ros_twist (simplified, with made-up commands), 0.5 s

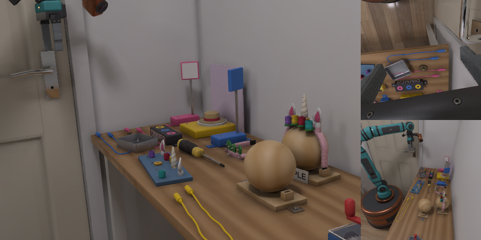R 437 216 297, 0 0 -100, 0 100 0, 110. Base. Camera 124 -1049 352, 47 85 -23, 86 -50 -6

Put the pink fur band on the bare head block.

twist: {linear: {x: 0.000, y: -0.003, z: 0.001}, angular: {x: 0.00, y: 0.00, z: 0.00}}
gripper: {position: 0.110}
cmd_vel: {linear: {x: 0.000, y: -0.189}, angular: {z: -0.005}}
